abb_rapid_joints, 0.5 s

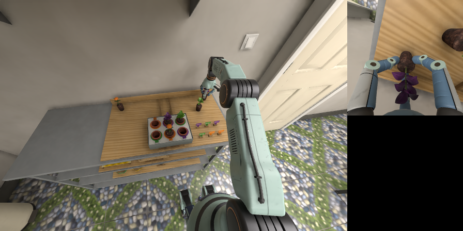R joints 13 56 43 3 69 -98, 663 -147 71, 6 0 -100, 9 100 0, 35, tips 0 -22 147, 22 14 147, -24 14 146. Torso joints 247. Base. Camera 48 198 668, 60 -10 -79, -16 -99 0
MoveAbsJ [12.5,56.3,42.7,2.9,68.9,-98.3], vmax, fine, tool0;
g_MoveTo 34.6;
Set_thumb [0.0,-22.4,146.7];
Set_index [21.7,13.8,146.8];
Set_middle [-24.0,13.8,146.1];
Set_torso [247.2];
Set_base [0.0,0.0,0.0];

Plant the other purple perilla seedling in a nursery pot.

MoveAbsJ [11.5,45.4,49.1,2.6,73.6,-98.0], vmax, fine, tool0;
g_MoveTo 19.9;
Set_thumb [0.0,-13.7,142.8];
Set_index [10.4,6.5,141.7];
Set_middle [-15.0,8.5,142.8];
Set_base [0.0,0.1,0.0];
